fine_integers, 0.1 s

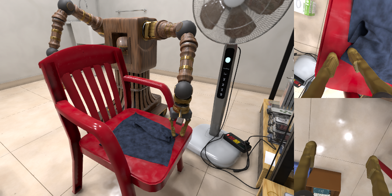R 475 -239 452, 0 0 -100, 0 100 0, 100. L 418 586 377, 1 -2 -100, 58 -82 2, 21. Camera 987 797 826, -75 -50 -42, -56 83 0
47476,-23884,45247,0,-31393,0,10000,41812,58634,37746,29728,9442,7,2074

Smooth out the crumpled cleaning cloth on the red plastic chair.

47489,-23867,45256,-2,-31403,0,10000,41905,58747,37044,29720,9432,13,1274
